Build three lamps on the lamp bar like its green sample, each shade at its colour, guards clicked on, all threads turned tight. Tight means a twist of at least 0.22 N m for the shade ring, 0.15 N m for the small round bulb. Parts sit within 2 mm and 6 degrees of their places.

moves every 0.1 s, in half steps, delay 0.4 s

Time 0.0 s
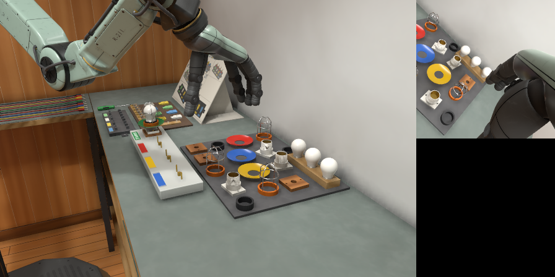C524 R504557426500600500583500556115t519487648i527625649m505626650r484626645e421541450

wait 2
Ri501500500m501500500r500488501
Ri502500500m502500500r500451492
Ri503500500m502500500r502430465
Rm502500500r503440438
Rr504472445
hold
Rr500500491
Rr500500497
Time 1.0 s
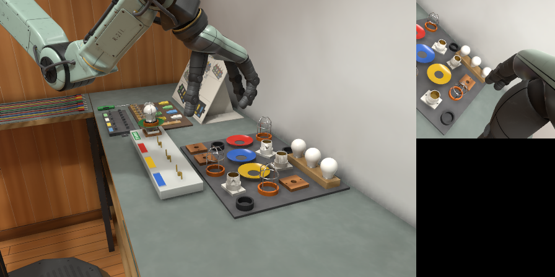C524 R504557426500600500583500556115t519487647i530625649m507626650r485554611e421541450

B497500500
B490500500
B480500500
B470500500
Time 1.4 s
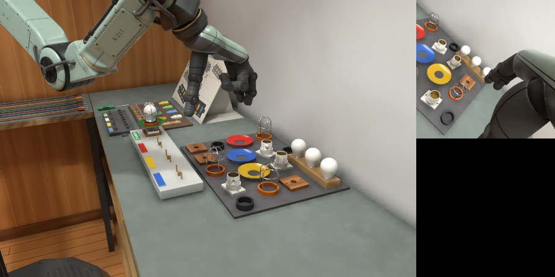C524 R504557426500600500583500556115t519487647i530625649m508626650r487549581e421541450

B462500499
B455500499
B449500499
B444500499
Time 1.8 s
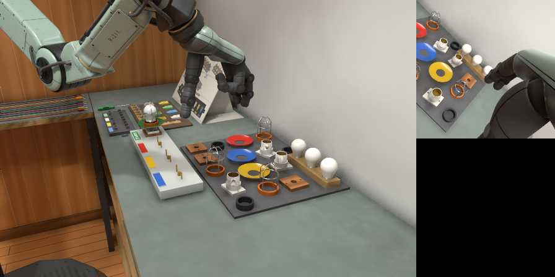C524 R500557423500600500583501556115t519487647i530625649m508626650r487549580e415541445

B441500499
B440500499
B441500500
B445500500
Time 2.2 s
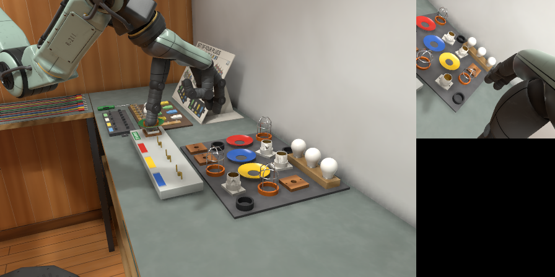C524 R482557411500600500583500556115t519487647i530625649m508626650r487549580e397541433

B449500499
B454500499
B462500499
B471500500
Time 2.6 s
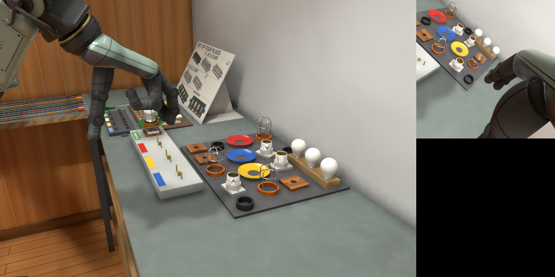C524 R460557396500600500583500556115t519487647i530625649m508626650r487549580e375541418

B480500500
B489500500
B497500498
B500500495
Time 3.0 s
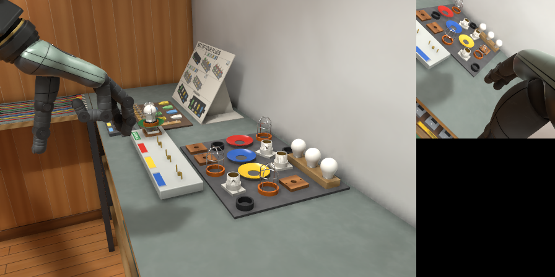C524 R443557384500600500583500556115t519487647i530625649m508626650r487549580e361541409

B501500489
B501500483
B500500478
R498500498 B500500474
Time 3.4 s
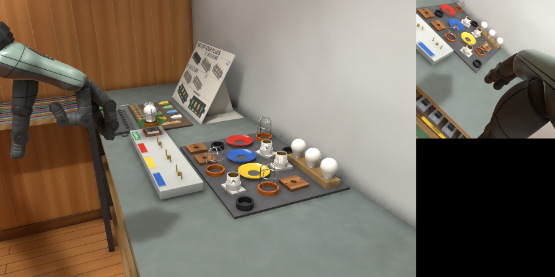C524 R441557382500600500583500555115t519487647i530625649m508626650r487549580e358541407

B500500468
B500500463
B500500459
R498498498 B500500455
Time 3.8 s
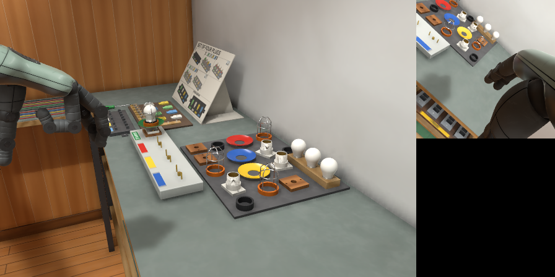C524 R436557372500600500587500550115t519487647i530625649m508626650r487549580e356541401

B500500450
B500500446
B500500444
B500500441
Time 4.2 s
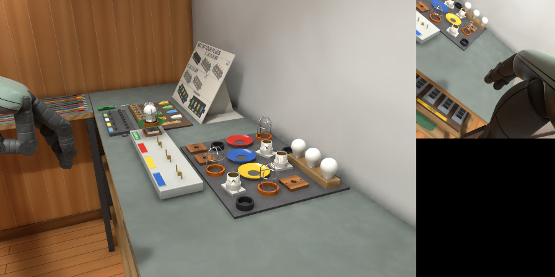C524 R428557355500600500592500540115t519487647i530625649m508626650r487549580e349540392

B500500438
R498500500 B500500435
B500500433
B500500432
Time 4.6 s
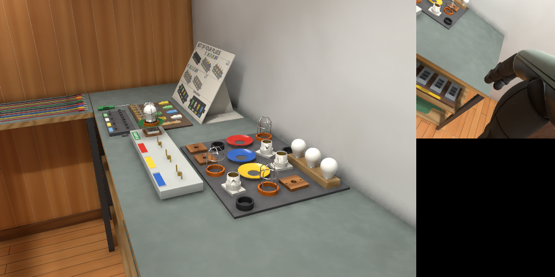C524 R407557327500600500598500522115t519487647i530625649m508626650r487549580e339540379

R500500500 B500500431
B500500430
B500500431
B500500431
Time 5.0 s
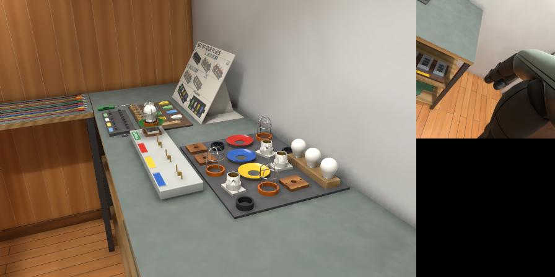C524 R384557306500600500600500505115t519487647i530625649m508626650r487549580e324540368

B500500431
B500500432
B500500433
B500500435
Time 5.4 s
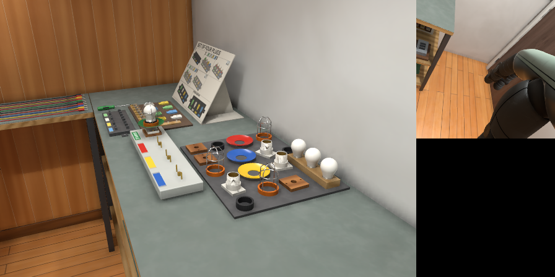C524 R347557284500600500598500481115t519487647i530625649m508626650r487549580e306540359

B500500438
B500500441
B500500444
B500500447
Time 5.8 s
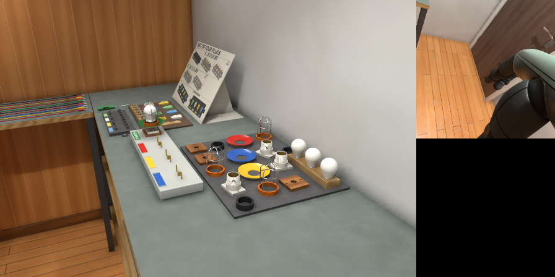C524 R317557273500600500593500463115t519487647i530625649m508626650r487549580e287540355

B500500450
B500500454
R502500500 B500500459
B500500464
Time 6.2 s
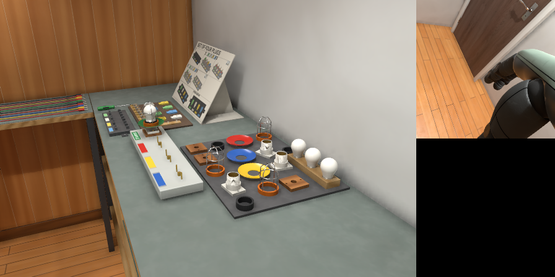C524 R281557268500600500584500446115t519487647i530625649m508626650r487549580e271540354

B500500469
B500500473
R502498500 B500500478
B500500484
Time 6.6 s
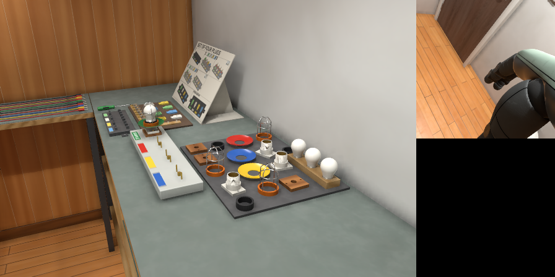C524 R259557269500600500576500435115t519487647i530625649m508626650r487549580e259540355

R504500500 B500500490
B500500495
B501500500
B505500507
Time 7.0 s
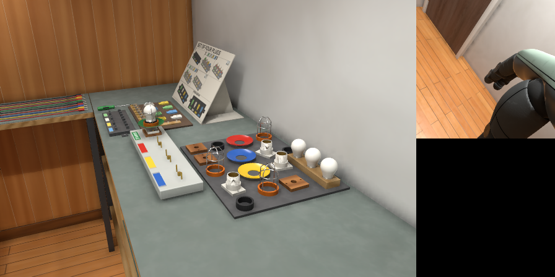C524 R247557270500600500572500431115t519487647i530625649m508626650r487549580e253540356

B510500515
B515500523
R506500498 B520500529
R506500498 B525501536
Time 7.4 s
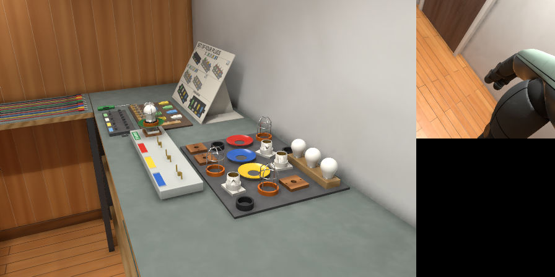C524 R246557270500600500571500430115t519487647i530625649m508626650r487549580e254541356

B530501542
B533501546
B537502551
B540502557
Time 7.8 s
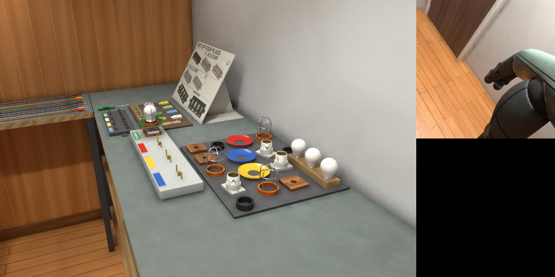C524 R264557264500600500576500435115t519487647i530625649m508626650r487549580e268541349

R504500502 B542502560
B544503562
R502498502 B546503565
B548503565
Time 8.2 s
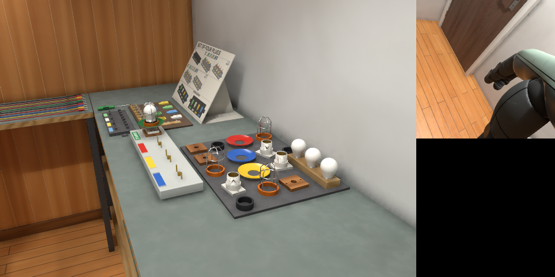C524 R304557254500600500585500447115t519487647i530625649m508626650r487549580e295541338

B548503567
B548503567
B547503566
R500498502 B546503564
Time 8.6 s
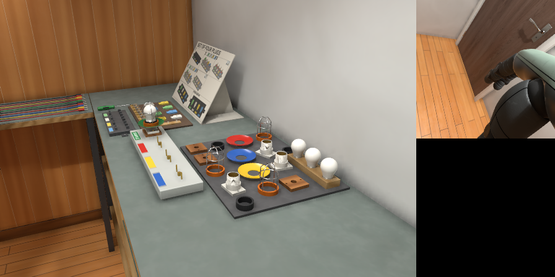C524 R356557251500600500594500465115t519487647i530625649m508626650r487549580e332541332

B544503562
B542503558
B539502554
B536502550
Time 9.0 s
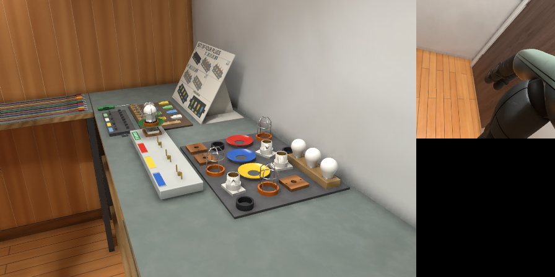C524 R417557261500600500599500487115t519487647i530625649m508626650r487549580e371541333

B533502546
B529502540
R496500500 B524501532
B519501526
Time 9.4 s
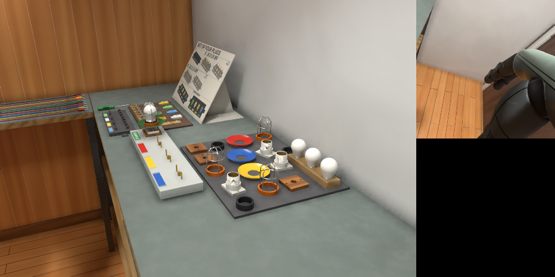C524 R456557274500600500600500502115t519487647i530625649m508626650r487549580e402541340

B515501521
B510501514
R498498498 B505501507
R496498498
